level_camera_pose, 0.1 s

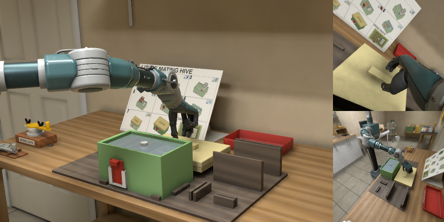R 30 450 1400, 0 100 -1, 60 0 80, 42, tips 15 18 124, 23 75 125, 6 75 125, -10 40 66, -21 39 60. Base. Camera 553, -1 25 97, 100 4 0
R507613600500600499560500580042t500500500i500500500m500500500r500500500l500500500 B500500500

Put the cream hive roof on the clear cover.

R507614600t500500501i500499500r499500500
